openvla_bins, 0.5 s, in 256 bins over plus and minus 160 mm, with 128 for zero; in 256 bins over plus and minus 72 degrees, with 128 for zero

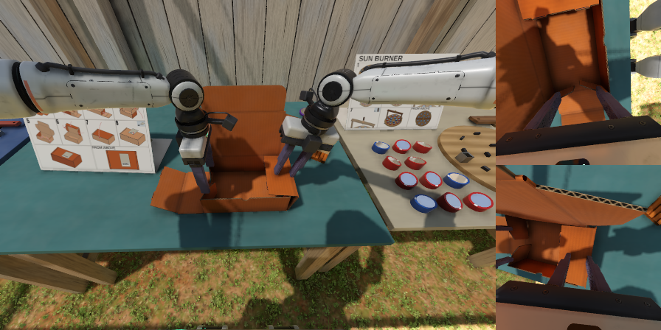R 110 17 540, -25 65 72, 97 15 20, 38. L -119 31 538, 1 67 75, 1 75 -67, 88. Base. Head 0 48. Camera 505, 0 -67 -74

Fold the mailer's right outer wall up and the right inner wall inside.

126 110 116 129 134 123 78 128 121 123 128 128 128 175 128 128 128 128 128
